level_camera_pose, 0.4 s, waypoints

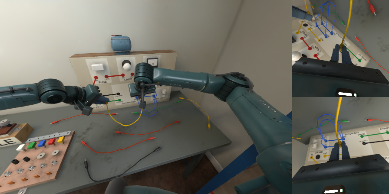R -26 293 428, -9 81 58, -97 7 -25, 9. L -202 295 385, 40 66 63, -76 63 -17, 10. Base. Head -14 35. Camera 495, 0 57 82, 100 0 0
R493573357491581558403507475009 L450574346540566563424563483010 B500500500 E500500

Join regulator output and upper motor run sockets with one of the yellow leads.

R512575380506578562407527476000 L476576371564541565454588489000 E499500
